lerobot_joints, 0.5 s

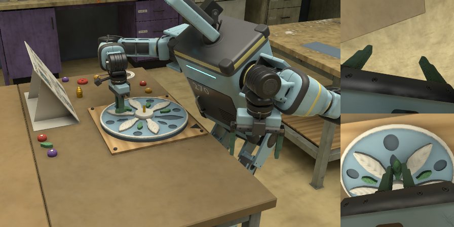R joints 112 55 -79 127 91 -97 -100, 407 -229 82, -1 -1 -100, -14 -99 1, 21. L joints 154 78 -100 98 -79 113 -115, 422 496 242, 0 0 -100, -69 72 0, 110. Torso joints 383. Base. Camera 1189 1075 835, -56 -69 -46, -78 62 1
{"right_j1.pos": 112.2, "right_j2.pos": 55.0, "right_j3.pos": -79.1, "right_j4.pos": 126.8, "right_j5.pos": 90.5, "right_j6.pos": -97.1, "right_j7.pos": -100.3, "right_grip.pos": 19, "left_j1.pos": 154.1, "left_j2.pos": 78.2, "left_j3.pos": -100.3, "left_j4.pos": 98.3, "left_j5.pos": -79.1, "left_j6.pos": 113.1, "left_j7.pos": -114.6, "left_grip.pos": 100, "t1.pos": 382.6, "forward.pos": 0.0, "left.pos": 0.0, "turn_left.pos": 0.0}

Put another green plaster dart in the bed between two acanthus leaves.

{"right_j1.pos": 111.1, "right_j2.pos": 53.7, "right_j3.pos": -79.6, "right_j4.pos": 126.6, "right_j5.pos": 88.8, "right_j6.pos": -96.1, "right_j7.pos": -103.3, "right_grip.pos": 15, "left_j1.pos": 154.1, "left_j2.pos": 78.2, "left_j3.pos": -100.3, "left_j4.pos": 98.3, "left_j5.pos": -79.1, "left_j6.pos": 113.1, "left_j7.pos": -114.6, "left_grip.pos": 100, "t1.pos": 382.8, "forward.pos": 0.0, "left.pos": 0.0, "turn_left.pos": 0.0}
